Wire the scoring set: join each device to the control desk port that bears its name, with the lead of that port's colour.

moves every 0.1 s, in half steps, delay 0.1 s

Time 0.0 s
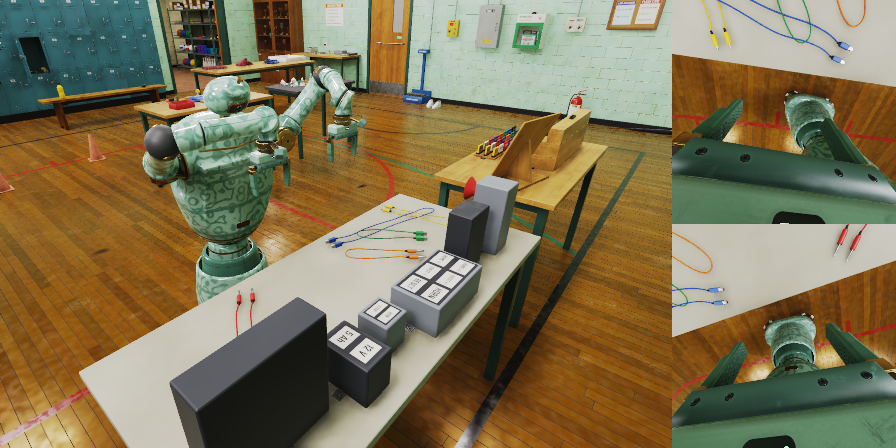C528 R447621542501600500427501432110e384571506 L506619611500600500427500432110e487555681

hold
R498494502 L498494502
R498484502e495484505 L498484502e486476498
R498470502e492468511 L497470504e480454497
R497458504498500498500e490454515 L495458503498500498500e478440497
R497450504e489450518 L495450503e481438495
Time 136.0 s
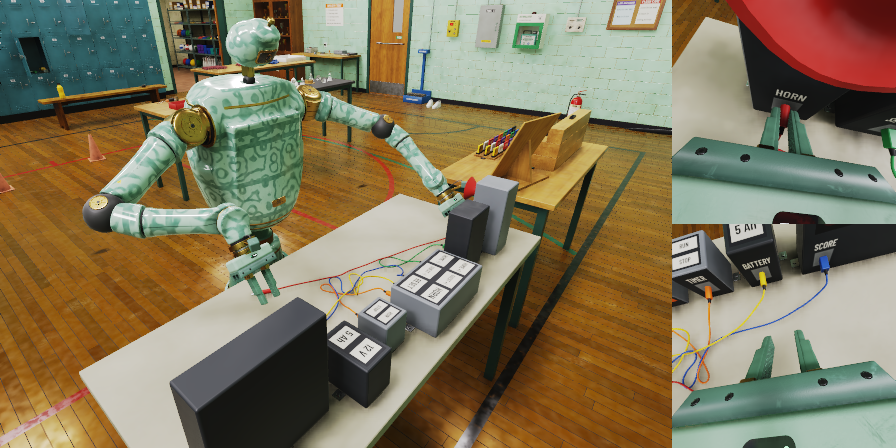C528 R457652443543582463435500424030e362599460 L623676573556567451434500425013e545594629

L498500500
hold
L498500502
L495500503
hold
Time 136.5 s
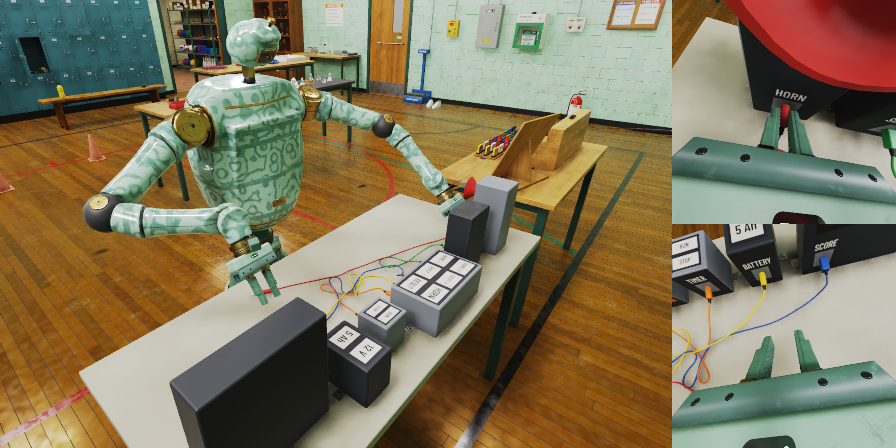C528 R458652443543582463435500424030e362599460 L623676573556567451434500425013e545593629

hold
hold
R487498490 L495500503500500500512
R472500475 L495498503
R451500452 L497488504500500500500
R434500433 L493482505
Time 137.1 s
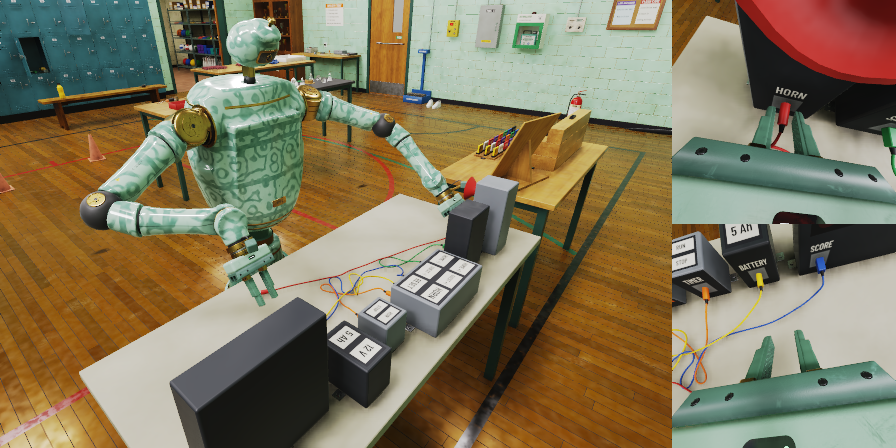C528 R455652441543582463435500424030e360597460 L622676573556567451434500425025e545592630

R423500423 L481470505502504500500
R423498423500502500500 L463462502502508500506
R441498440 L433466487502518502500
R461500463 L406478467502530502500
R482500483 L386490451504540503500
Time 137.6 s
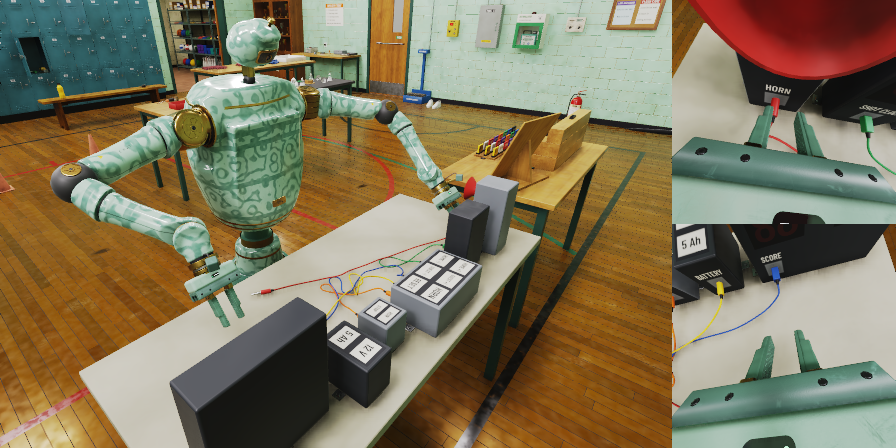C528 R438652423543582462434500425030e350580460 L614669572552568448429500429031e548579633

L373494443504544503500
L368498440506546503500
L366498438506546503500
L368498438504546503500
L368500438504546501500e507490471
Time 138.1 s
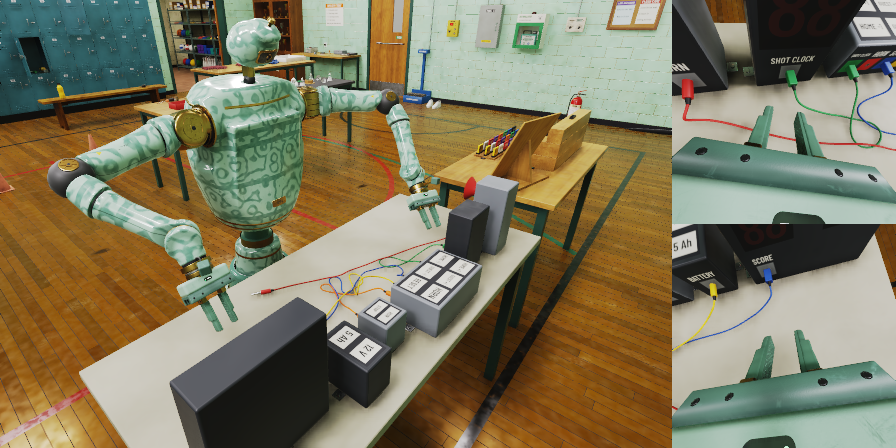C528 R436652421543582462434500425030e349578460 L583667558529571436409501459031e548571633

L368500438504546501500e506494462
L366498440504548501500e506498452
L366498440504548501500e505498444
L367500442506546501500e505498434
L369500443506544501500e502496425
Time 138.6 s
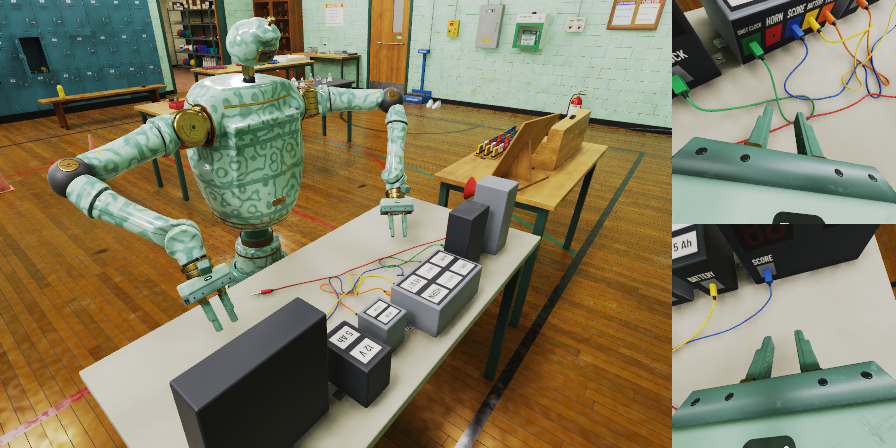C528 R436652421543582462434500425030e349578460 L549667542501574432400501500031e550568622

L369498445504544501500
L373498445504544499500
L373498445504544499500
L375500445504544499500
L376502450504544499500
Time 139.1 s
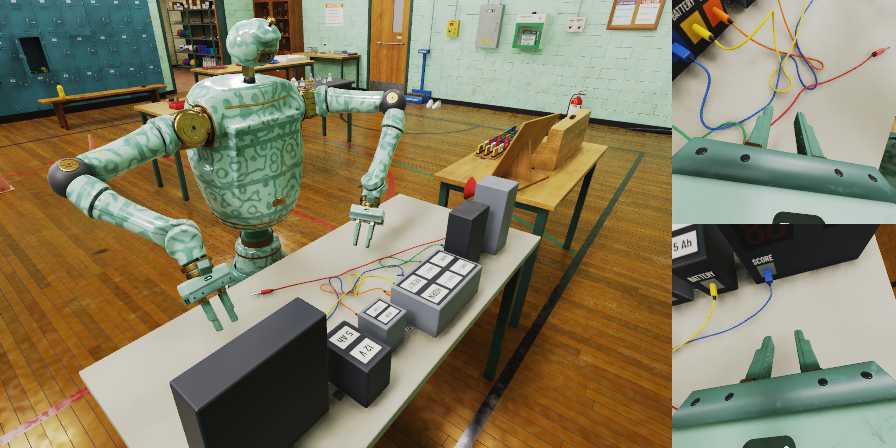C528 R436652421543582462434500425030e349578460 L516667526476577440408500538031e548566596

L376500450505542497500
L377500448505542497500
L379500448505542497500
L379502448503544496500
L379506448503544496500e428524421
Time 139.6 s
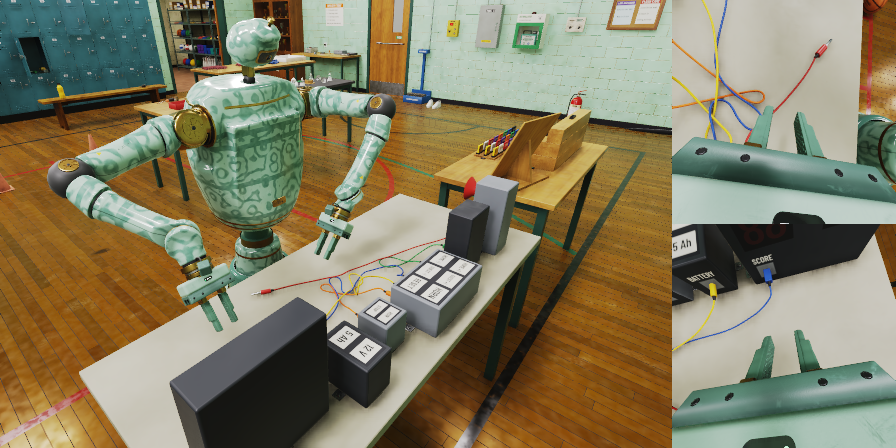C528 R436652421543582462434500425030e349578460 L483668512457579457429500571031e534564567

L378514450503542496500e435548439
L384524451503538496500e442576456
L394530453501536496500e446598471
L423526463498528498500e456588485
L449518478498518498500e466562495
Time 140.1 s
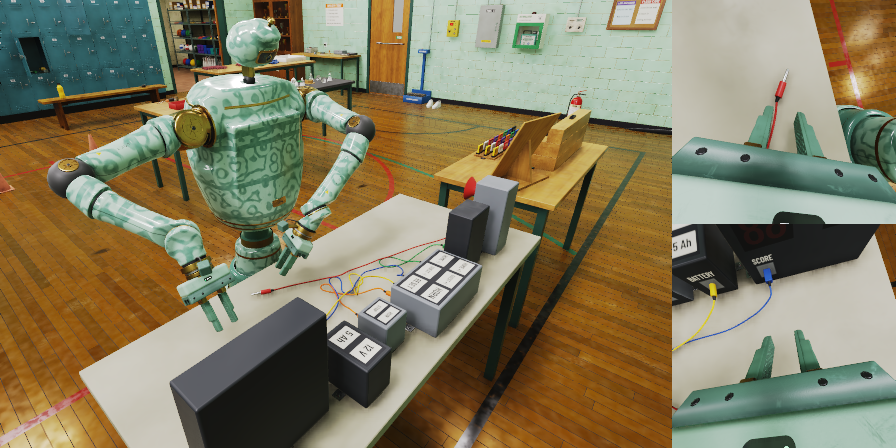C528 R436652421543582462434500425030e349578460 L452673498447582477460500592031e517580552

L475508490
hold
hold
hold
hold
hold
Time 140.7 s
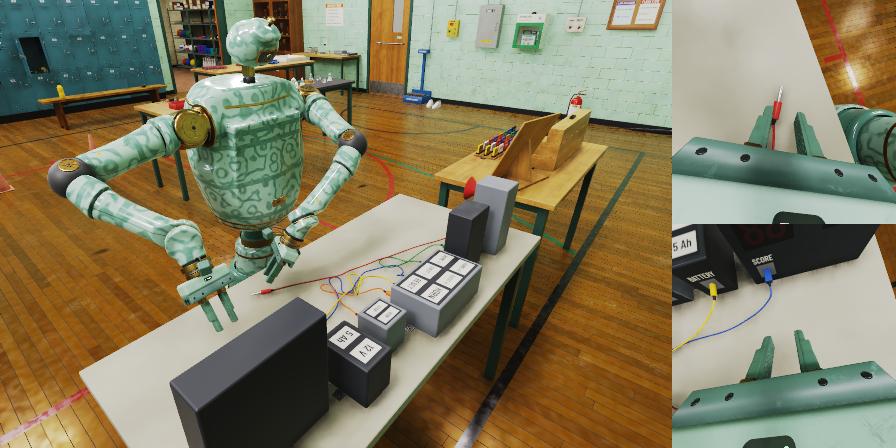C528 R436652421543582462434500425030e349578460 L446675495446582481467501594031e512588552

L497512491500502500493
L492526485e485550508
L489536482500502502500e478566513
L494540485e476562512
L495534491e478544509
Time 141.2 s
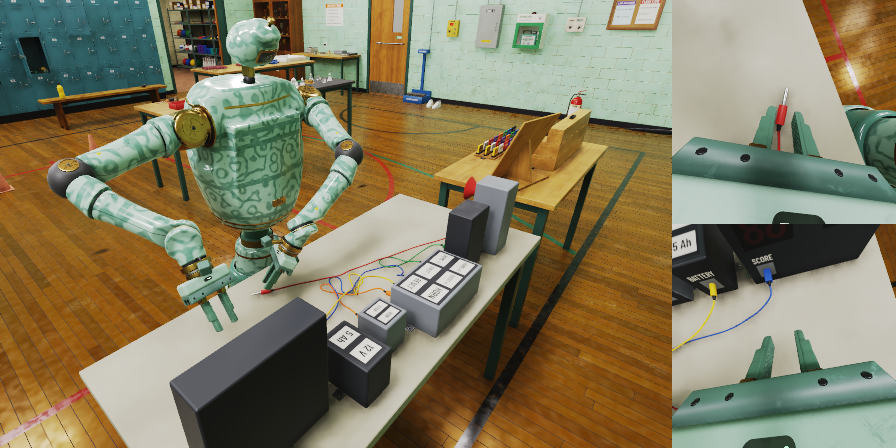C528 R436652421543582462434500425030e349578460 L444681492446582482469500595024e509596553

L498526498
L500512500
hold
hold
L500500500500502500477
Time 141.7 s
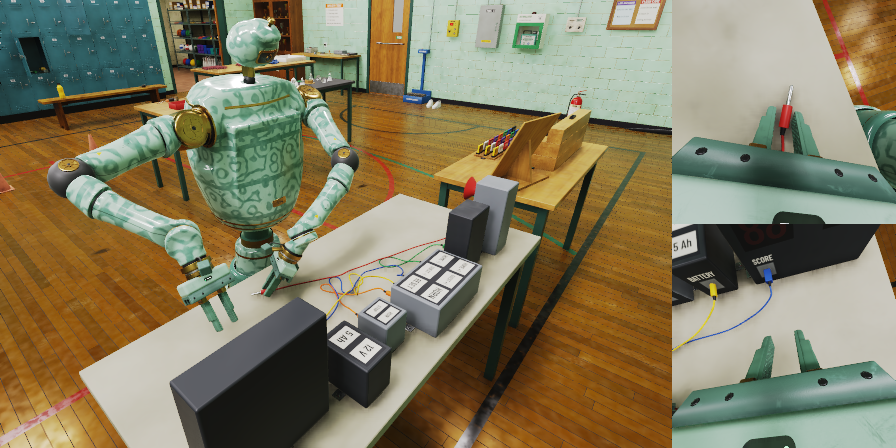C528 R436652421543582462434500425030e349578460 L444686492446582482469500595024e506603554

hold
L500498502500500500500
hold
L500500500
hold
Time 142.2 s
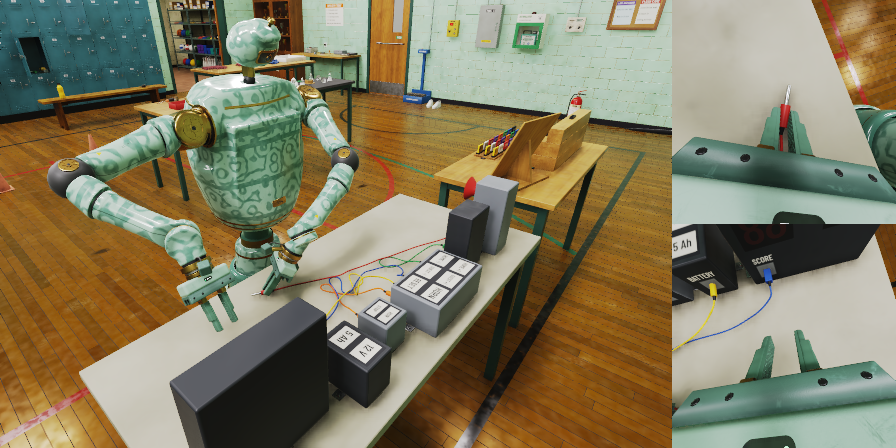C528 R436652421543582462434500425030e349578460 L444686492446582482469500595012e506603554

hold
L500492502
L500482502
L508468501500496500500
L520456503500488500500
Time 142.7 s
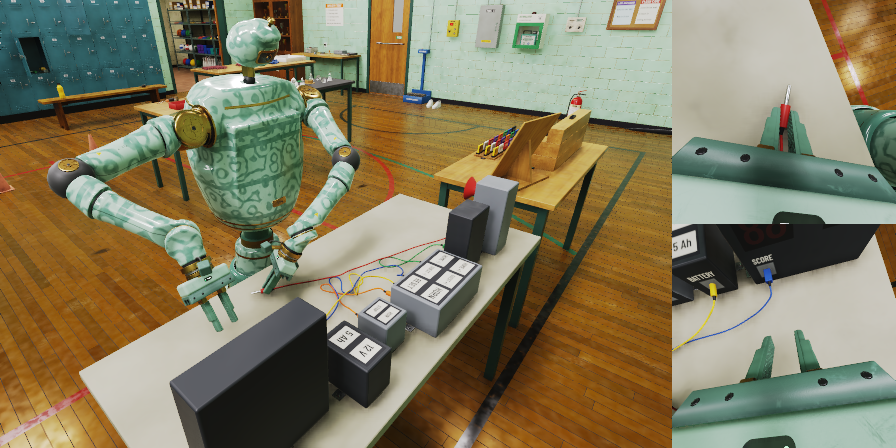C528 R436652421543582462434500425030e349578460 L444684492446582482469500595012e507601554

L547448512500472498500
L572446518500456498500
L588454520500448500500e564402518
L592462523502446500500e565440539
L595472525502440502500e579504577
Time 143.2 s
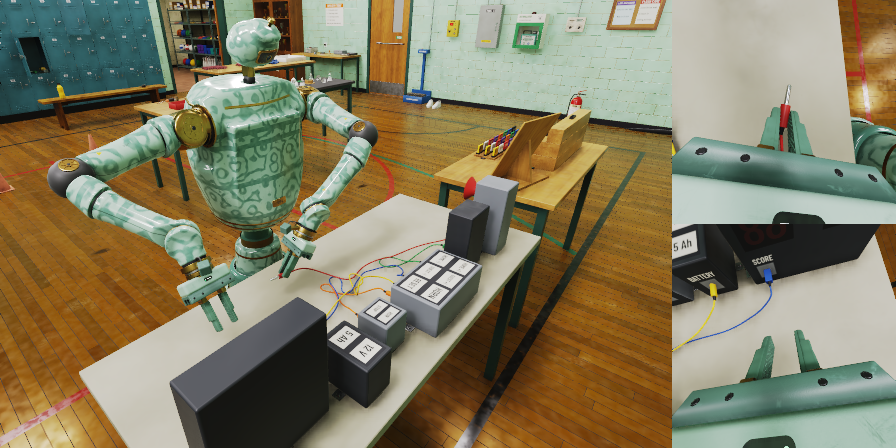C528 R436652421543582462434500425030e349578460 L460671495455582465440501580012e520582556

L610482524500432502500e582546604
L624490522498426500500e569560612
L626496524498424498500e550554605
R498498500 L625498526498422500500
L625500528500422500500
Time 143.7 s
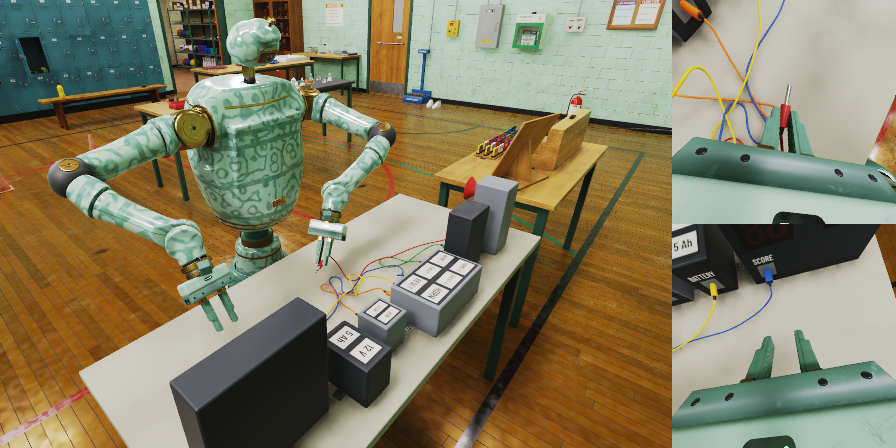C528 R436652421543582462434500425030e349578460 L490667502483582446405500530012e538589580

L629500529500424500500
L629500531500424500500
L627504531500424500500e505516541
L624508532500424498500e501512529
L623514530500426498500e499512518
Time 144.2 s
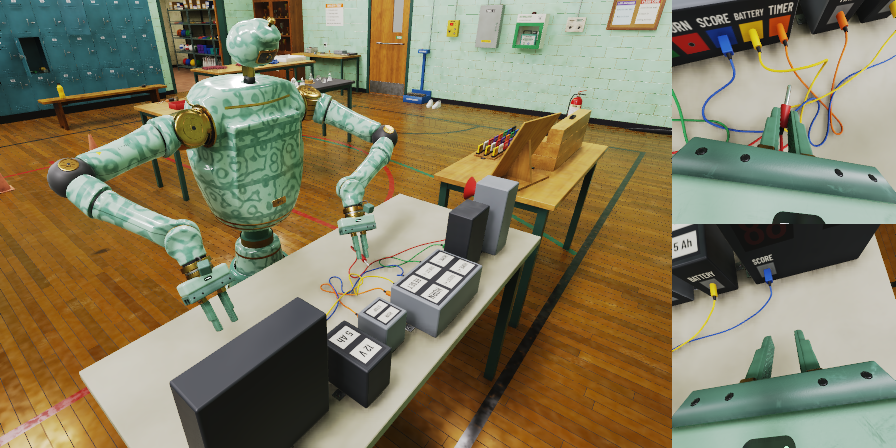C528 R436652421543582462434500425030e349578460 L523668510521582447407500463012e543596598

L613520526502432500500
L593528515502448500500
L571534501500466500500
L544532491500484500500
L522526489500494500500
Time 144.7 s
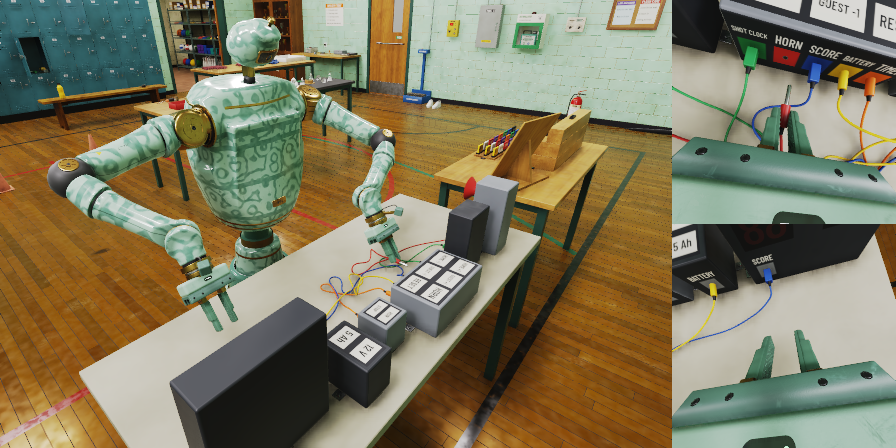C528 R436652421543582462434500425030e349578460 L547674514542583463434500425012e541600599

L509514491
hold
hold
L498500502
hold
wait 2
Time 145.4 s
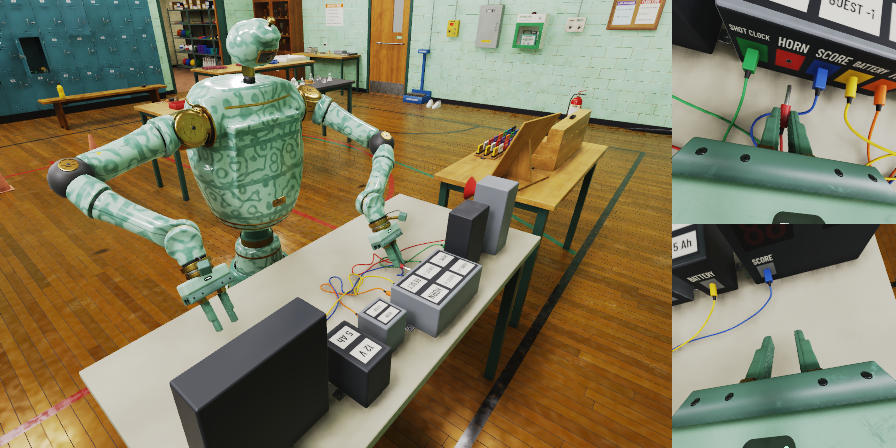C528 R436652421543582462434500425030e349578460 L549677513543583463435500424012e540601597

L506500499
L512498498
L519496495
L524496492
L522496487
L519496485
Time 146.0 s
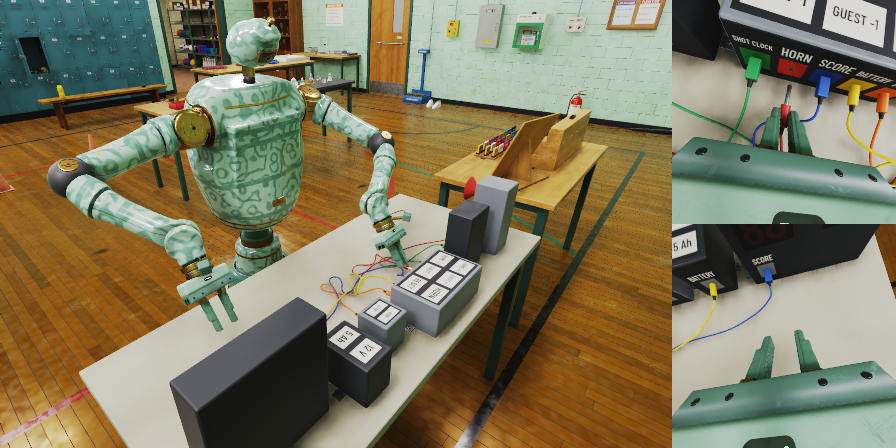C528 R436652421543582462434500425030e349578460 L553677512543583464435500424012e540601597

L517498484e500492486
L516498486e500492486
L514498490e498496489
L509498491e497498493
Le499498496
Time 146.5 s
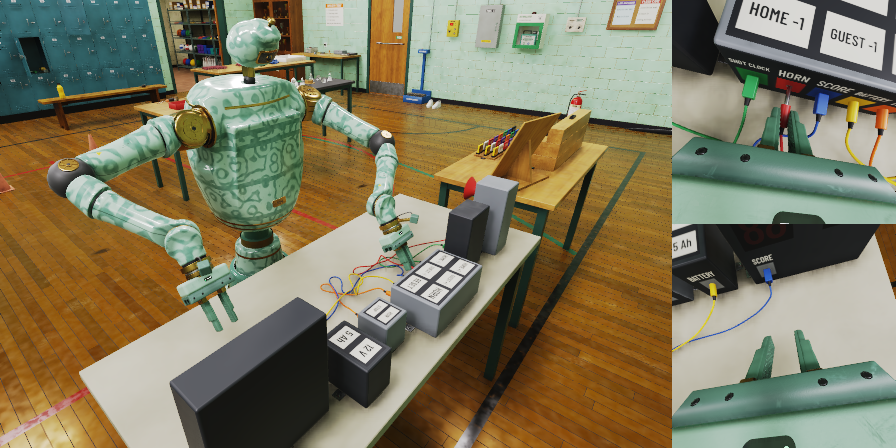C528 R436652421543582462434500425030e349578460 L558677509543583464435500424012e540599593

hold
hold
L505498495
L510498489
L517498484
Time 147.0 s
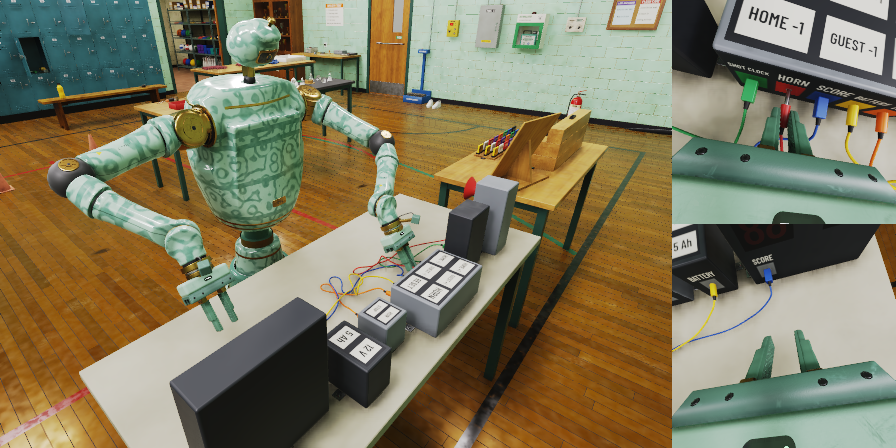C528 R436652421543582462434500425030e349578460 L559677508543583464435500424012e540599592

L519498481
L524500479
L522500479
L526502478
L526502478
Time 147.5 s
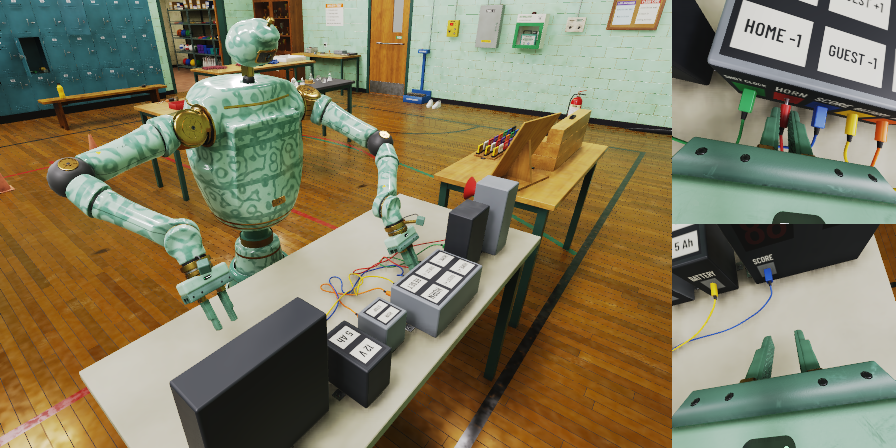C528 R435652421543582462434500425030e349578460 L561677506542584464435500424013e538599589

hold
hold
hold
hold
L505500495
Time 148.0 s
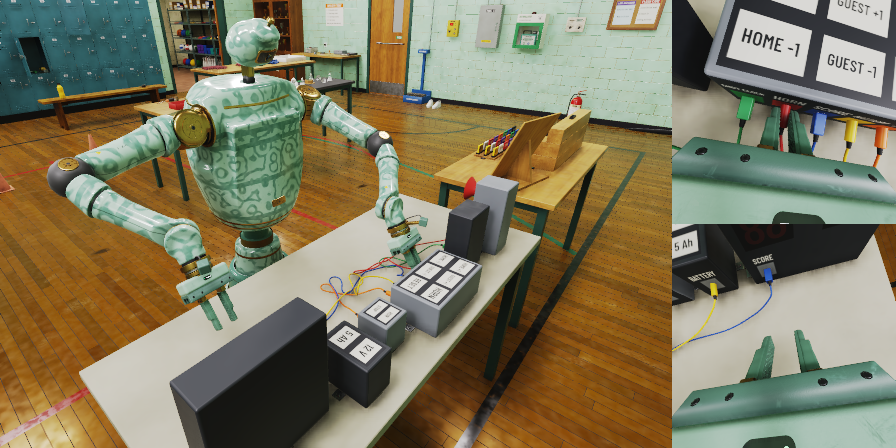C528 R435652421543582462434500425030e349578460 L563677504542584464434501424013e538599588

L498498502496500497500
L495498503
hold
hold
hold
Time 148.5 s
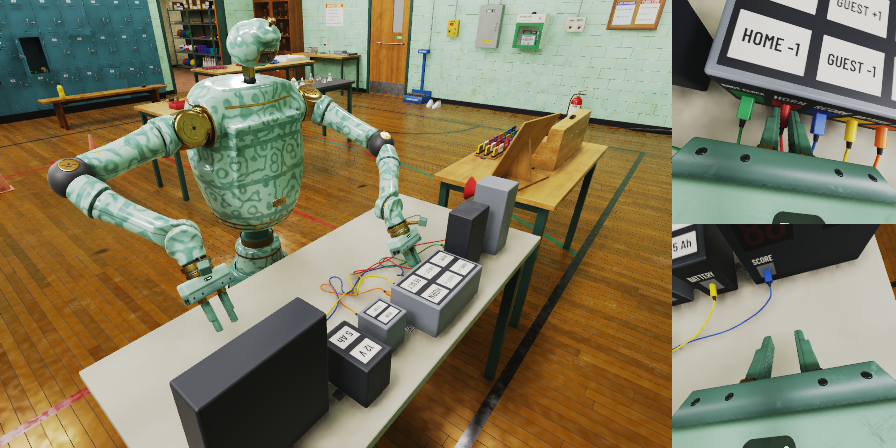C528 R436652421543582462434500425030e349578460 L563677504542583463434500425013e539599589

hold
L496496501498500500513
hold
L497498504
hold
L500496502
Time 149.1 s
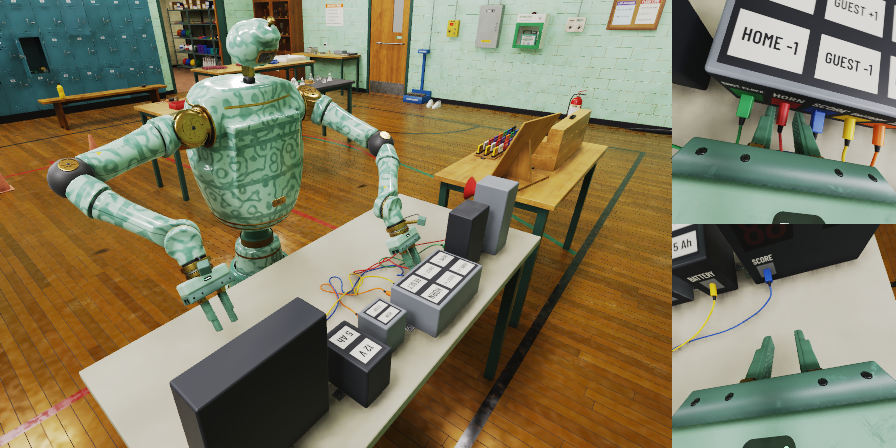C528 R436652421543582462434500425030e349578460 L562677504543582463434500425026e539599590

L497488504
L494476513
L488462524e520476526
L490456549502500500505
L496456578
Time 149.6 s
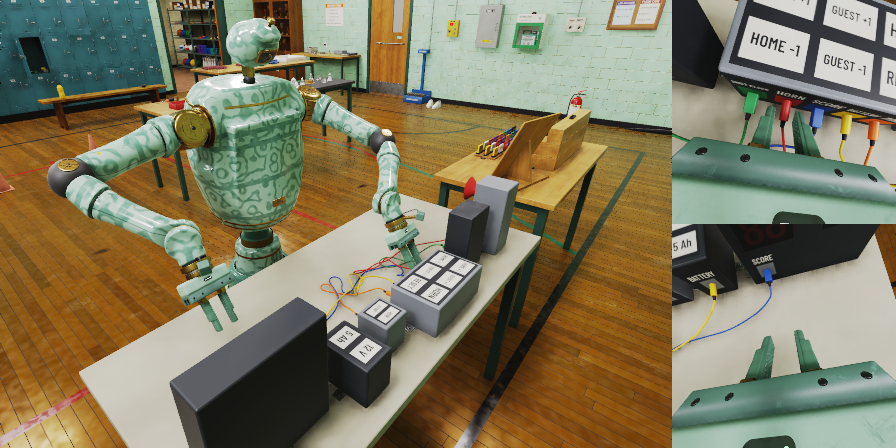C528 R436652421543582462434500425030e349578460 L561672507543582463434500425026e541597593

L501460606500500500500
L505460622
L506462629e514462628
L507462631e502460626
L506464629e490460626
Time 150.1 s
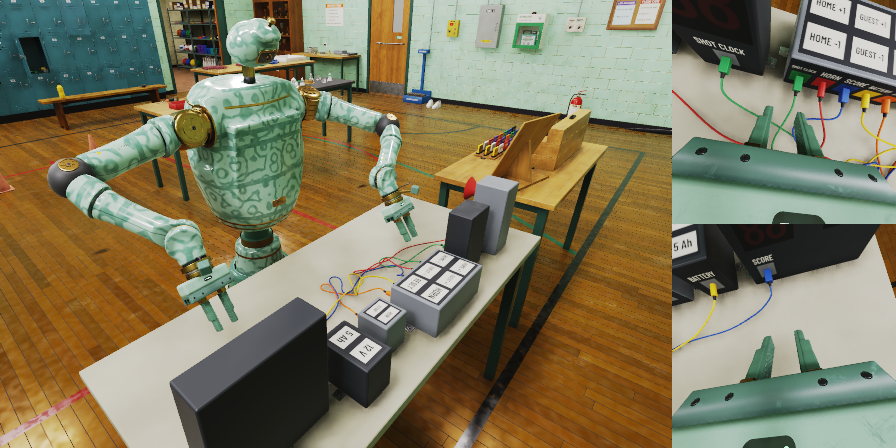C528 R436652421543582462434500425030e349578460 L561661533543582462434500425031e547589620

L506466627e478460624
L505472606
L504480576
L501488543
L499494518
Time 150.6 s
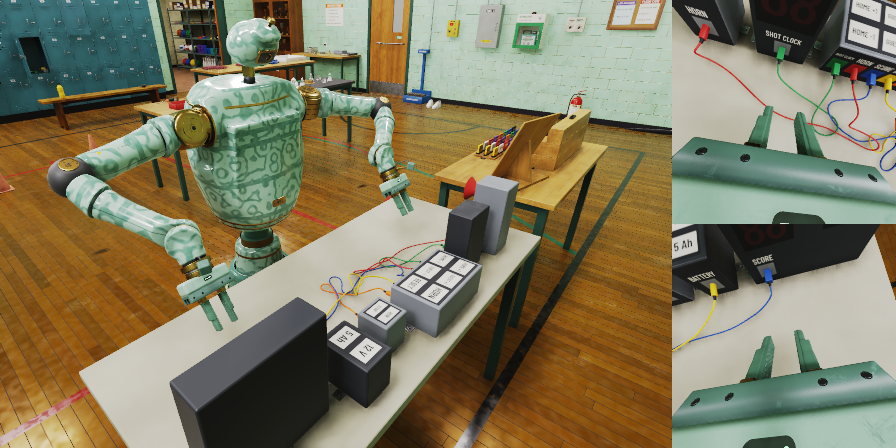C528 R436652421543582462434500425030e349578460 L562653561543582463434500425031e542580648

hold
hold
hold
L500500500500500498500
hold
L500500500500500500500
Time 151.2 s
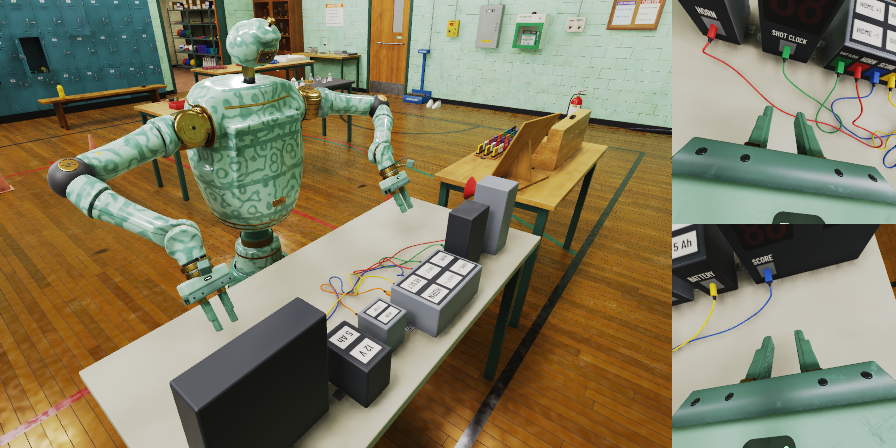C528 R436652421543582462434500425030e349578460 L562652563543582463434500425031e541579650

hold
hold
hold
hold
hold
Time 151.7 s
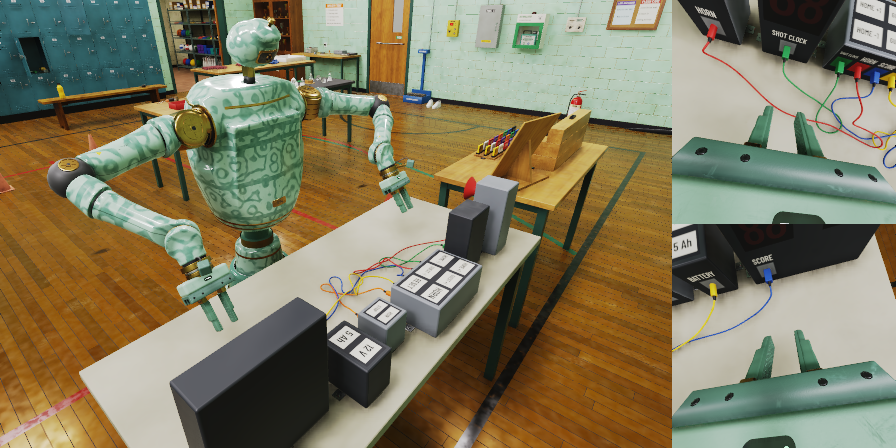C528 R436652421543582462434500425030e349578460 L562652563543582463434500424031e541579650

hold
hold
hold
hold
hold
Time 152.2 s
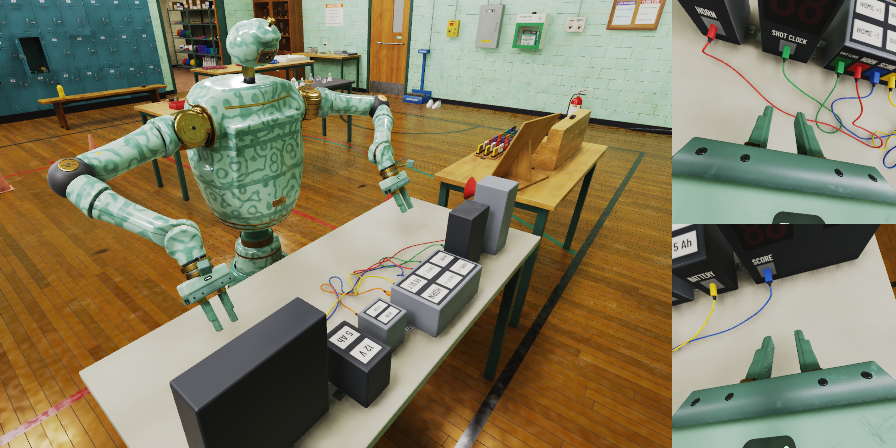C528 R436652421543582462434500425030e349578460 L562652563543582463434500424031e541579650

done
